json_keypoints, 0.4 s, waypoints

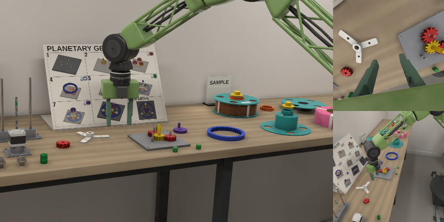R 1009 12 59, -1 0 -100, -75 -66 1, 54. Base. Camera 183 1369 521, 42 -87 -25, -89 -45 6
{"arm": {"points": [1009.1, 12.6, 178.8, 1036.1, 36.5, 58.5, 980.9, -12.2, 59.0]}, "base": [0.0, 0.0, 0.000]}

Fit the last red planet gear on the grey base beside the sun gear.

{"arm": {"points": [1102.2, 136.6, 160.9, 1136.0, 152.7, 41.1, 1069.8, 120.4, 40.7]}}
